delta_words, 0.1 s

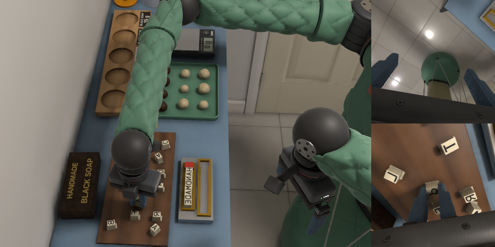R -109 1006 618, 0 100 0, 96 0 -28, 17. L 221 787 481, 0 100 0, -36 0 93, 110. Camera 1038, 1 76 66, 100 -1 0

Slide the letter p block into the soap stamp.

R right 2 up 28 away 2 cw 2 close 17 L right 0 tipaway 0
